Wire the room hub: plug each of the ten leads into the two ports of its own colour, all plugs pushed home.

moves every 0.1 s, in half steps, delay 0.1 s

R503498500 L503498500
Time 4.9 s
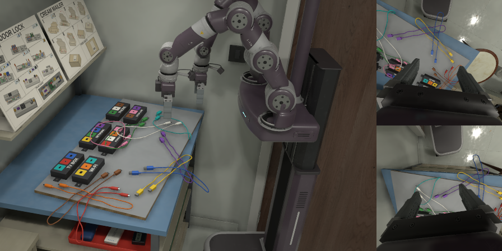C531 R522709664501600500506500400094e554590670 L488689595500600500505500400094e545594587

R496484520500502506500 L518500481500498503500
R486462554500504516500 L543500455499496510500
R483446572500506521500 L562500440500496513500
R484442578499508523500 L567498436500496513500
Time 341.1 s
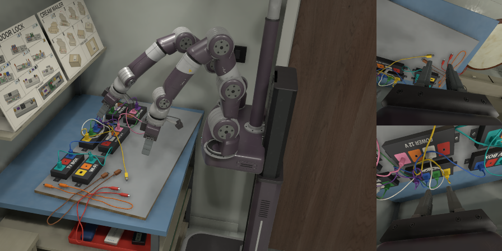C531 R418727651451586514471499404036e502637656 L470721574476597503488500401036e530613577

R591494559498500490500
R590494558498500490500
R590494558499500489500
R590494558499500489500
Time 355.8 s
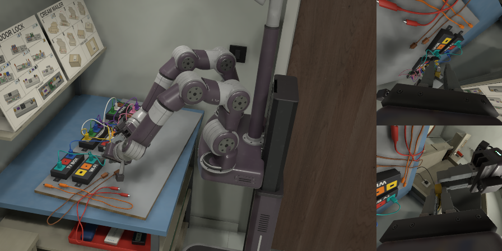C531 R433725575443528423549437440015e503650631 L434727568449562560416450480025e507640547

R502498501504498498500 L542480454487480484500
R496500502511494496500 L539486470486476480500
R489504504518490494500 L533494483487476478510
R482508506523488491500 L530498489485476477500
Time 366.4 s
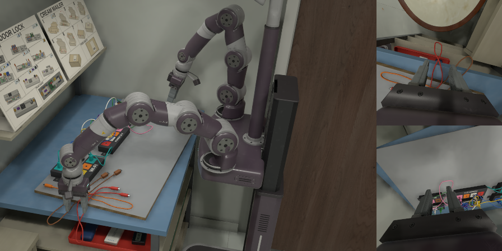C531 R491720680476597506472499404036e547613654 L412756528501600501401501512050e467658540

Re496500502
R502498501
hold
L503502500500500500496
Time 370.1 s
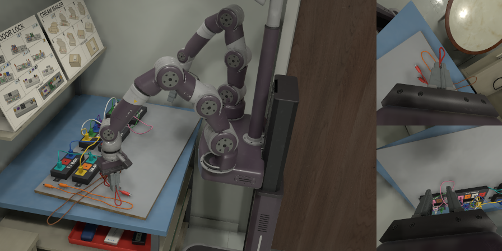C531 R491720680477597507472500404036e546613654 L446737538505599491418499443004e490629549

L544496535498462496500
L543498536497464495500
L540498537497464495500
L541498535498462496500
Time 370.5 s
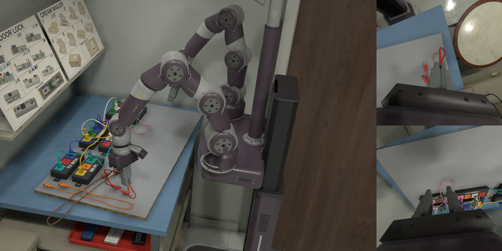C531 R491720680477597507472500404036e546613654 L456737545511599490437499422004e494627553

L541498535498462496500
L543500536500464494500
L541500538500464494500
L536502541500462494500
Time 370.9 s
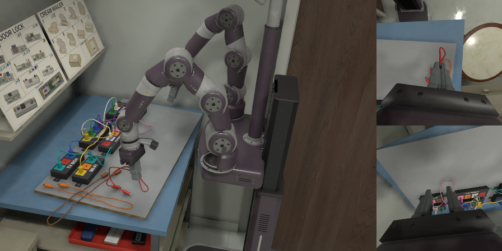C531 R491720680477597507472500404036e546613654 L464737553516598492461499408003e497625557

L533504544500462494500
L531506547500464494500
L528510550502464494500
L526512553502462494500e487506518
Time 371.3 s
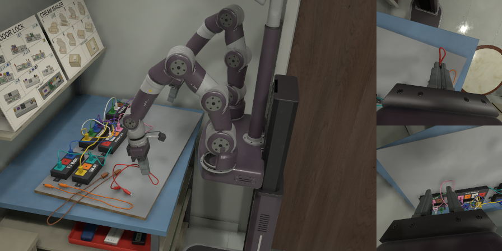C531 R491720680477597507472500404036e546613654 L472738563522598496489499401003e498625561

Re501502498 L521514555501464493500e483506523
L519516558502464494500
L520516559504462493500
L519516561504462493500
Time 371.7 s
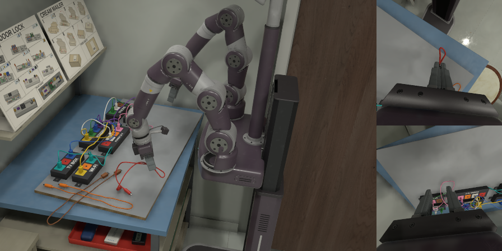C531 R491720680477597507472500404036e547613654 L477741576527596503517499402003e495626565

L518518562505464494500
L518520565505464494500
L517522570504464495500
L517526575507464495500
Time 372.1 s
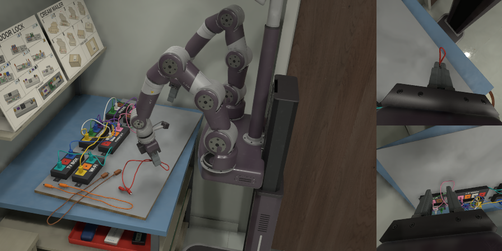C531 R491720680477597507472500404036e547613654 L481746589530595513544499410003e493629571

L518532581507462495500
L517534588507462495500
L518538594508464496500
L516538592508464496500
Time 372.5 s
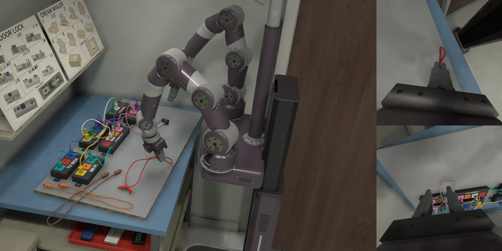C531 R491720680477597507472500404036e547613654 L485753608529593524567498426003e491635581

L512530573508472496500
L508520549507482498500
L503508524504490501500
hold
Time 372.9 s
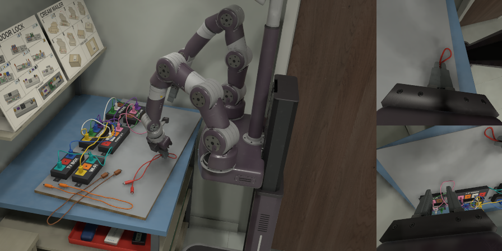C531 R491720680477597507472500404036e547613654 L488760624525591533581499442003e491642590

hold
hold
hold
hold
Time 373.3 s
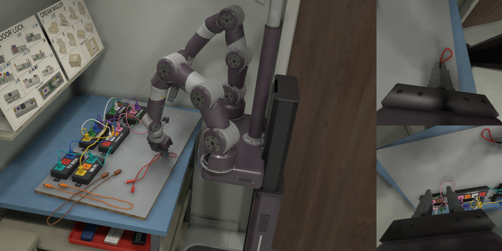C531 R491720680477597507472500404036e547613654 L488760625524591535582500443003e491642590

L500500497
hold
L500500497
hold
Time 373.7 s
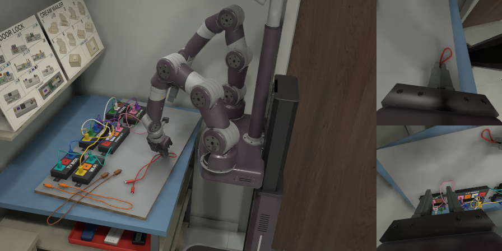C531 R491720680477597507472500404036e547613654 L487760624524591535582500443003e491642590

hold
hold
hold
L501498498500500500521
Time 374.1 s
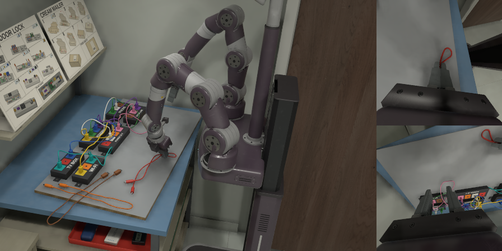C531 R491720680477597507472500404036e547613654 L487760624524591535582500443003e491642590

L500496497
L496482492
L492462485
L488436480
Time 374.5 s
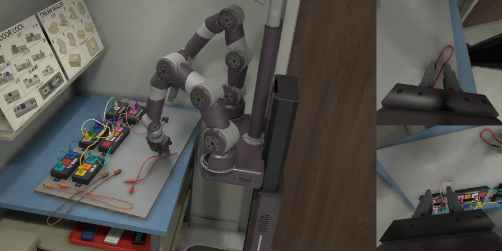C531 R491720680477597507472500404036e547613654 L487758624524591535582500443024e491641589

L487418478
L481416470495502503500
L474424460486504507511
L460444445480508512500
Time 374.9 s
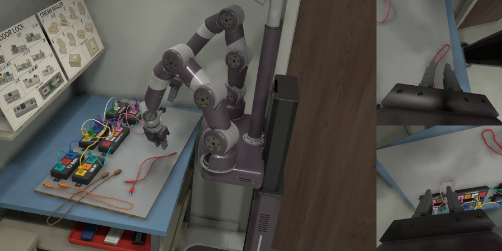C531 R491720680477597507472500404036e547613654 L483742619523591534582500443024e498629581

L449466433476510516500
L444478426473508519500
L443482425473508522500
L443484425473510522500
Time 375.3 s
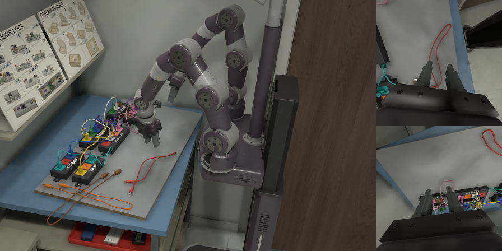C531 R491720680477597507472500404036e547613654 L473733605514598517579500438035e502623575

L446486431475510520500
L465490457484506513500
hold
L500500497497500503500
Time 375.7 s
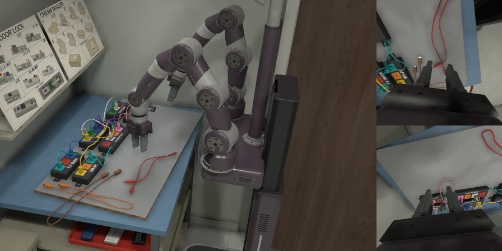C531 R491720680477597507472500404036e547613654 L462731592501600501575500433035e503621572

hold
hold
B500499500
B500490500
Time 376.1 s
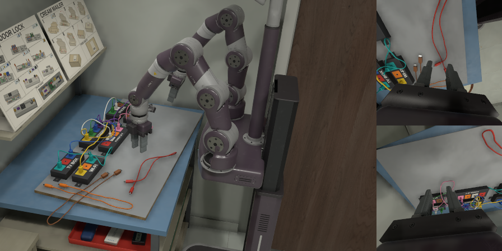C531 R491720680477597507472500404036e547613654 L462731592500600500575500433035e503621572

B500475500
B501462500
B501458500
B501462500
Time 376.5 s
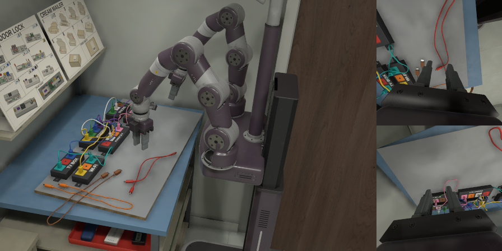C531 R493720688477597507472501404036e548613663 L463731600500600500575500433035e505621581

B500475500
hold
hold
hold
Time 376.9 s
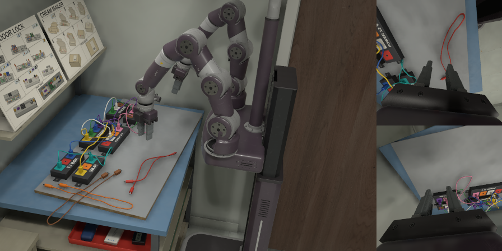C531 R496721703477597506472499404036e551613674 L466731614500600499575499433035e507621592

hold
hold
hold
hold
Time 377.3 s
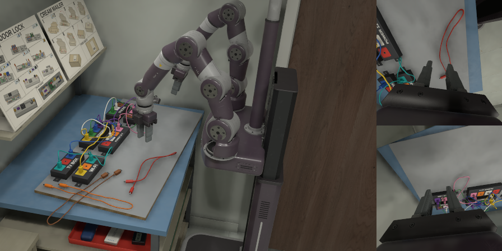C531 R495720700477597507472500404036e550613674 L466731611500600500575500433035e507621592

hold
L468506476500498500500
L433514459500496500500
L420516453500494500500
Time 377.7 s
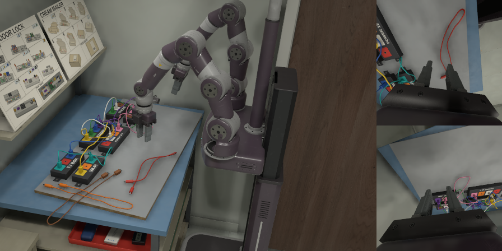C531 R495720700477597507472500404036e550613674 L463731610500600500575500434035e505622592

L418516451500494500500
L421518451500494503500
L422520452
L425530455499496502500
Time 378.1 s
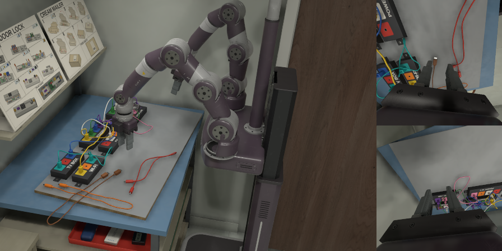C531 R495720700477597507472500404036e550613674 L445735600501600500578500437035e493629588

L433544459499494502500
L446562467
L464574477
L483572489
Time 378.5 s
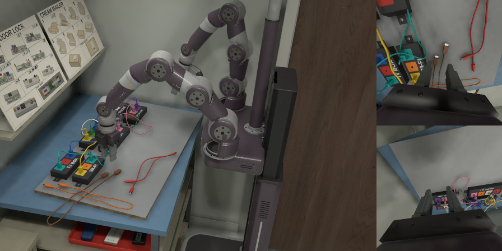C531 R495720700477597507472500404036e550613674 L430745591501600500580499440035e480640584

L497558495
L501532498
L503510500
hold
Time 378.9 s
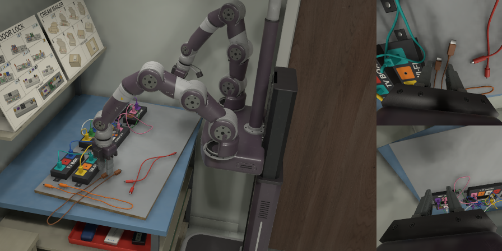C531 R495720700477597507472500404036e551613674 L428758590500600500580500440035e474649584

hold
L503498500500498500500
hold
hold
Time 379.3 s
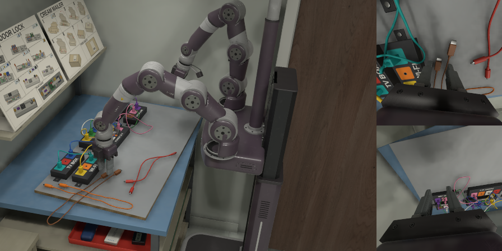C531 R495720700477597507472500404036e551613674 L428758590500600500580500440035e474649584

hold
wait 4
L507506511500502500489
L510514519
L510520516
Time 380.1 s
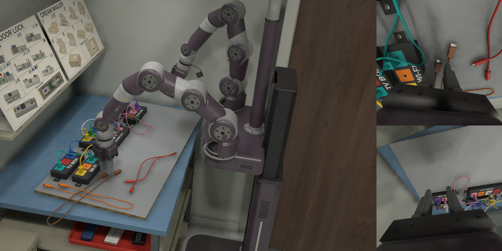C531 R495720700477597507472500404036e551613674 L429759591500600500580500440024e474649584

L508522509
L503516503
L503510500
L503508500500500500475
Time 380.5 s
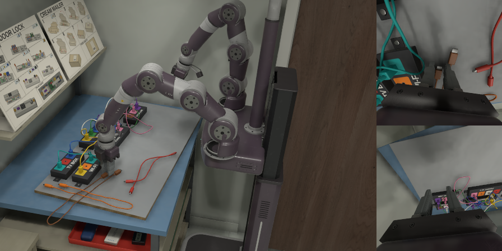C531 R495720700477597507472500404036e550613674 L429763593500600500580500440024e473652586

hold
hold
hold
hold
hold
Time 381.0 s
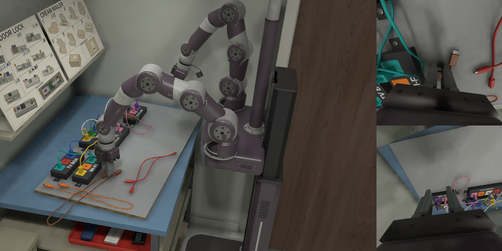C531 R495720700477597507472500404036e551613674 L430764593500600500580500440014e473652586

L501478498502500501505
L501452498
L503426500500502500500
L503406503498506499500
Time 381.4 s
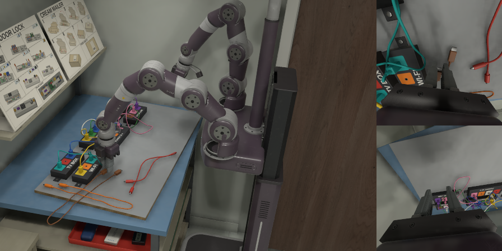C531 R495720700477597507472500404036e551613674 L429757593499600500580501439015e475649586

L509402508497514500500
L512414513497524500500
L514444514497530500500
L515474516497534503500
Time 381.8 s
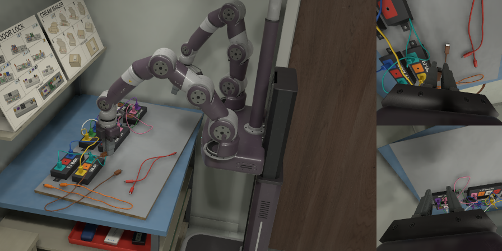C531 R495720700477597507472500404036e550613674 L431738595498600499571500429015e484637586

L517490517497536503500
L517496517497536503500
L516500519497536503500
L517500517500536503500
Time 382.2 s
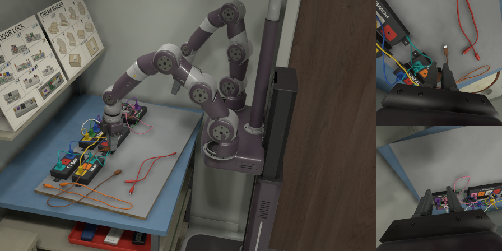C531 R495720700477597507472500404036e550613674 L434736599496600497549500413015e488633588

L517498517500536503500
L517500517499536504500
L516500519499536504500
L517500520500534503500
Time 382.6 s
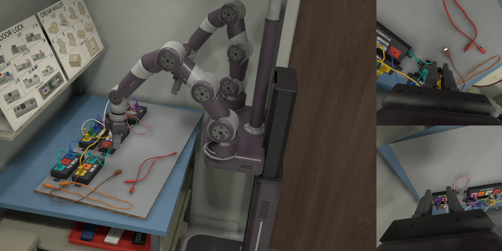C531 R495720700477597507472500404036e550613674 L438736603492600498523500403015e490632590

L517500517500534503500
L517498517500536506500
L516498519500536506500
L517500520500536503500
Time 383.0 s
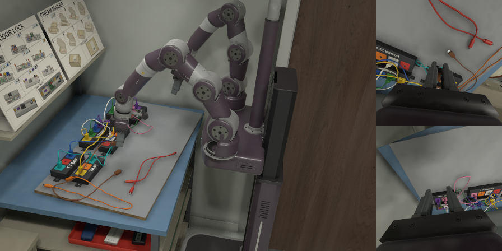C531 R495720700477597507472500404036e550613674 L441736607489599501495500400015e493630591

L517500520500536503500
R500498497500502500500 L517500517502536504500
R498498487497514495500 L517498517502536504500
R495498475495526490500 L519498518502536504500
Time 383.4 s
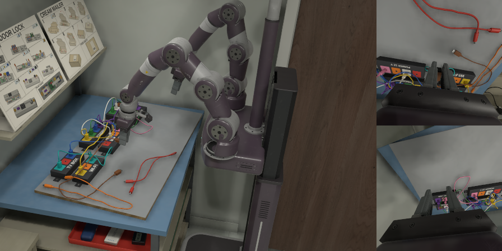C531 R495720700478597507470500405036e550613674 L444737612487599504468500405015e496629593

R492498469495532488500 L517500520503536503500
R490498468495534488500 L516500519503534503500
R490498468492534488500 L517500520503536503500
R490498468491532489500 L519498518505536504500
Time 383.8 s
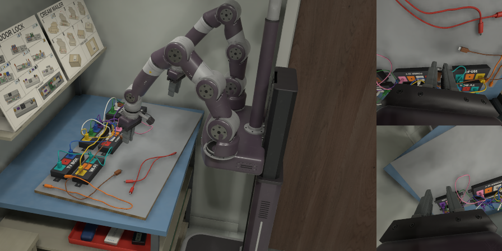C531 R493720694489599508448501415036e546613674 L448737616486599510443500418015e497628593

R490498468491532489500 L519498518505536504500
R490498468489534491500 L522500521503536503500
R489496467488534492500 L523500525505536504500
R489496467488532492500 L524500528509534505500
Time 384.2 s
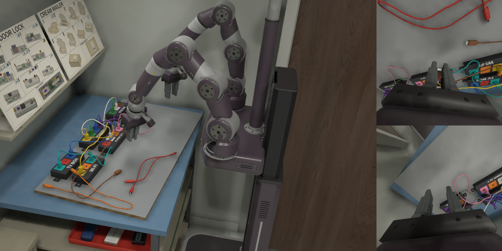C531 R490720687498600502428500431036e541614674 L452737621487598516423500436015e499627594

R489498467487532491500 L528500535512534508500
R490498465487532491500 L532498540515532507500
R489498467487532494500 L536498544518530507500
R489496467487532497500 L541498548521530510500e517504501
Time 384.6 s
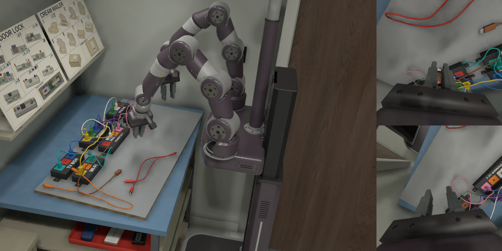C531 R487720679505600493413501451036e536615674 L458738629488595528410501457015e502627594

R487496466485532496500e494500500 L543498552523528509500e520510501
R487496466485532496500e485502503 L544498553523528507500e523518498
R486498467485532496500e485500503 L544498553525528505500
R486498467486532498500e489502501 L544498553526526504500
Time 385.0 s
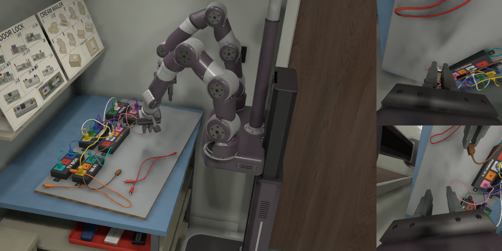C531 R484719672505598482403500474036e533616674 L467738641490589545402500478015e507629595

R486500464486532498500e493504502 L547498553527526502500
R486506464487532500500e492504501 L547496553527528502500
R489520467489524501500e484506500 L541496545523524501500
R494530474492516501500e479510500 L532496533518518500500
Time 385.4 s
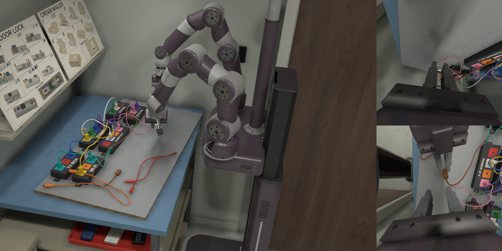C531 R480720664501596472400500498036e531617673 L476738652499578562400500498015e510635595

R497522485e486508501 L519498518511510499500
R501508493499502502500e496502502 L508498506
Re502500501
hold
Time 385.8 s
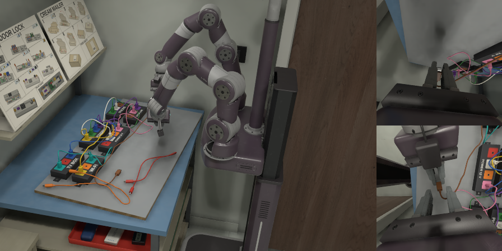C531 R480725662499595469400500504036e527618673 L479738656503574567400501504015e510637596

hold
hold
hold
hold
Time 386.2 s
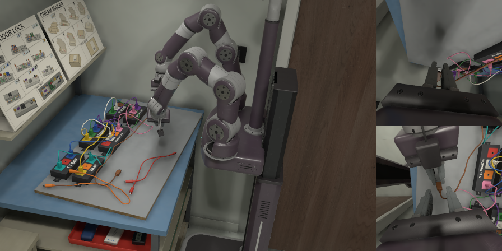C531 R480725662499595469400500504036e528619673 L479738656503574567400501504015e510637596

hold
hold
hold
hold
hold
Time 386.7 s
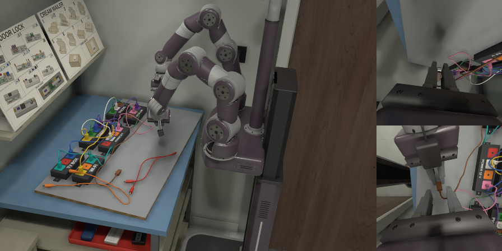C531 R480725662499595469400500504036e528619673 L480738656503574567400501504015e510637596

hold
R503518500500498497491 L503498500500500500490
R503540503501498496500
R503546500501498496500
R501542496
